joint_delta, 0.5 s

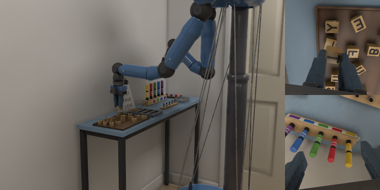R joints 26 -9 138 0 -110 -35, 372 -357 224, 29 -14 -95, -13 97 -19, 94. L joints -16 26 68 0 -94 81, 574 77 81, 0 0 -100, -91 43 0, 25. Torso joints 765. Base. Camera -67 2035 531, 24 -95 -18, -97 -24 0

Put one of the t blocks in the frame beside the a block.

L425497507500495025475 B500500500
